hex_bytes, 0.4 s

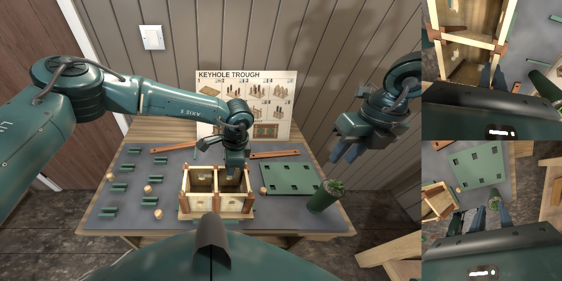R 326 327 267, 0 100 -1, 100 0 0, 28. L 61 439 310, 0 100 0, 0 0 100, 8. Base. Head 0 45. Camera 556, 0 71 71, 100 0 0

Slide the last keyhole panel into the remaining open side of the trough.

800800800800800800BE880180A8237F9804800BAE800800800800800
